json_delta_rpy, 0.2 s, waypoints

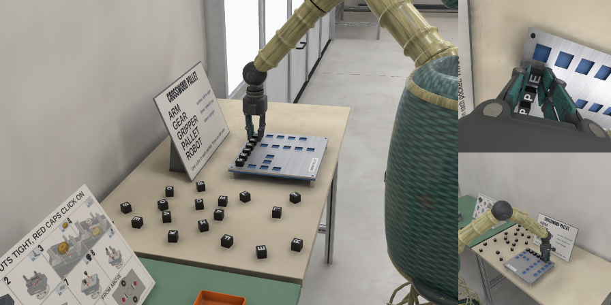R 783 -376 65, 0 1 -100, -97 -24 0, 24. Base. Camera -72 1139 833, 49 -76 -43, -85 -52 -4

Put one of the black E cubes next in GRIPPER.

{"arm": {"position": {"x": 0.1, "y": -0.2, "z": -3.0}, "rotation": {"roll": 0.1, "pitch": 0.0, "yaw": 0.0}, "grip": 0.00}}
